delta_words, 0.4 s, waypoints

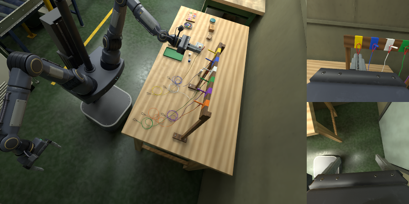R -442 856 91, 31 94 -15, -44 0 -90, 110. L 324 653 667, 94 7 -34, -34 0 -94, 1. Camera 1080, 8 89 44, 100 -9 0

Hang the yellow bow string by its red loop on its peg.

R right 0 L right 31 down 5 near 12 close 1
